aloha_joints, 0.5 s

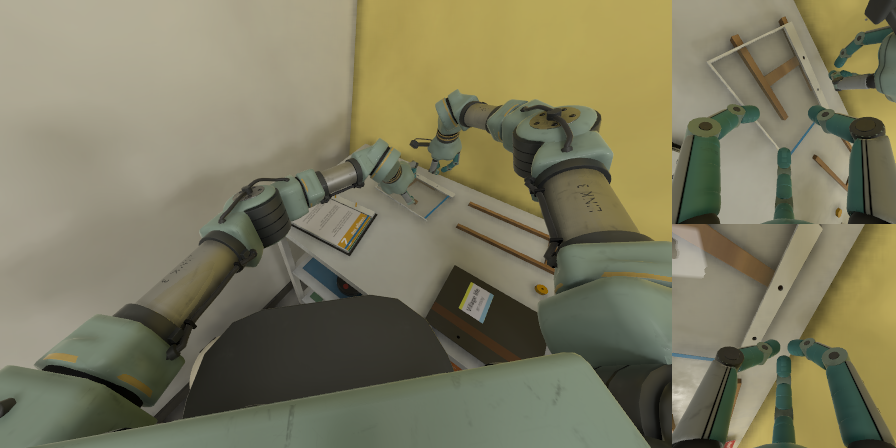R joints 95 32 -122 43 -106 76 -133, 685 -459 851, 19 -28 -94, 54 -77 34, 11, tips 0 -14 146, 12 7 146, -12 7 147. L joints 74 -16 -80 55 -139 59 2, 593 -298 868, 39 -56 -73, 42 -60 68, 63, tips 0 39 147, 34 -20 146, -35 -20 146. Torso joints 310. Base. Head -8 51. Camera 103 -14 1339, 62 -9 -78, -14 -99 0
[1.287, -0.283, -1.398, 0.953, -2.429, 1.031, 0.036, 0.44, 0.000, 0.039, 0.147, 0.034, -0.020, 0.146, -0.035, -0.020, 0.146, 1.654, 0.563, -2.136, 0.750, -1.846, 1.328, -2.322, 0.08, 0.000, -0.014, 0.146, 0.012, 0.007, 0.146, -0.012, 0.007, 0.147, 0.310, 0.000, 0.000, 0.000, -0.141, 0.889]

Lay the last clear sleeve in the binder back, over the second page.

[1.287, -0.283, -1.398, 0.952, -2.428, 1.031, 0.036, 0.44, 0.000, 0.040, 0.147, 0.034, -0.020, 0.146, -0.035, -0.020, 0.146, 1.654, 0.564, -2.136, 0.753, -1.846, 1.328, -2.321, 0.09, 0.000, 0.017, 0.124, 0.012, 0.007, 0.146, -0.012, 0.007, 0.146, 0.310, 0.000, 0.000, 0.000, -0.141, 0.889]
